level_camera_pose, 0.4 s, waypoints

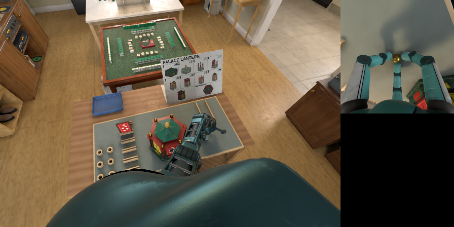R 203 867 412, 0 100 0, -85 0 -53, 23, tips 0 -23 151, 18 10 151, -14 8 151. Base. Head -37 57. Camera 893, 0 84 54, 100 0 0
R551717353500600500415500447023t500500500i500500500m500500500 B500500500 E500500

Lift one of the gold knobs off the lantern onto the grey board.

R551717353500600500415500447010t500506498i492495496m506497496 B500500499
